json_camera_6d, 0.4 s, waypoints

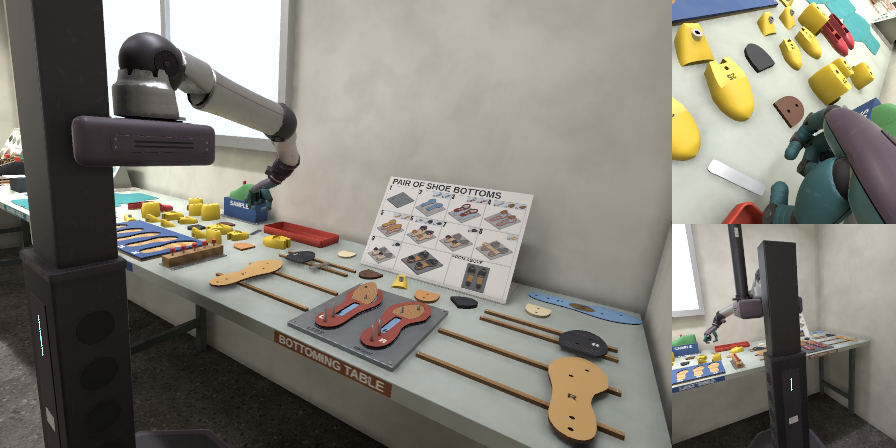R -293 -47 1431, -7 97 23, -94 -14 30, 13, tips 17 27 106, 17 67 108, 7 44 74, -10 40 66, -21 39 60. Base. Camera 378, 7 -97 -23
{"arm": {"position": [-0.293, -0.047, 1.431], "rotation": [-0.327, 0.196, -0.924, -0.943, -0.136, 0.305], "gripper": 0.013, "thumb": [0.017, 0.027, 0.106], "index": [0.017, 0.067, 0.108], "middle": [0.007, 0.044, 0.074], "ring": [-0.010, 0.040, 0.066], "little": [-0.021, 0.039, 0.060]}, "base": [0.000, 0.000, 0.000]}

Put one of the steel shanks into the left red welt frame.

{"arm": {"position": [-0.299, -0.002, 1.448], "rotation": [-0.269, 0.198, -0.943, -0.961, -0.127, 0.247], "gripper": 0.013, "thumb": [0.017, 0.027, 0.107], "index": [0.017, 0.066, 0.108], "middle": [0.007, 0.044, 0.074], "ring": [-0.010, 0.040, 0.066], "little": [-0.021, 0.039, 0.060]}, "base": [0.000, 0.000, 0.000]}
